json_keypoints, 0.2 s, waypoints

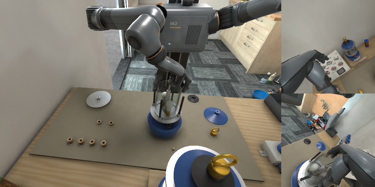R 547 -109 239, 4 -2 -100, -14 99 -2, 85, tips 16 -3 124, 28 99 126, 6 99 125, -14 43 57. L 611 119 500, -1 0 -100, -100 0 1, 96, tips 17 13 122, 29 -106 123, 6 -107 125, -18 -107 121. Base. Camera 952 -176 562, -75 -7 -66, -8 100 -2
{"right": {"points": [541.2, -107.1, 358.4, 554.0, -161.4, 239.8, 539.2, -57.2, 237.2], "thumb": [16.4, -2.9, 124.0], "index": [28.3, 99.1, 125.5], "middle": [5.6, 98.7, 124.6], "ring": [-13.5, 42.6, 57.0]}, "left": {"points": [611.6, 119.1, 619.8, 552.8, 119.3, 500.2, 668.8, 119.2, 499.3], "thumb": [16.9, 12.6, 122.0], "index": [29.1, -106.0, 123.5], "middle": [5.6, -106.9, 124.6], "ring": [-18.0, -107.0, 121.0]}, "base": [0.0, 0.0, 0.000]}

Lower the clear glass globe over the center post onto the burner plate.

{"right": {"points": [540.4, -103.1, 352.1, 552.5, -152.2, 234.3, 539.8, -62.8, 230.4], "thumb": [17.3, 23.5, 125.0], "index": [27.4, 88.4, 127.6], "middle": [5.6, 82.5, 124.5], "ring": [-13.3, 41.8, 57.5]}, "left": {"points": [611.2, 119.4, 619.9, 552.4, 119.6, 500.3, 668.4, 119.6, 499.5]}}
